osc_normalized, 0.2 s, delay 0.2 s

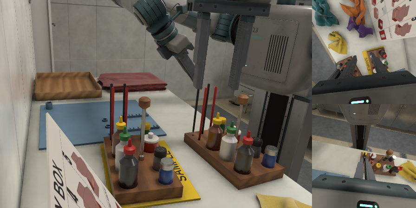R 420 -49 229, -64 16 -75, 25 97 0, 6. L 651 202 309, 1 0 -100, 86 -50 0, 57. Base. Camera 1044 499 429, -61 -72 -34, -77 63 7

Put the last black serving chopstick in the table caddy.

[0.000, -0.002, -0.055, 0.000, 0.000, 0.000, 1.00, 0.000, 0.000, 0.000, 0.000, 0.000, 0.000, 0.11, 0.000, 0.000, 0.000]
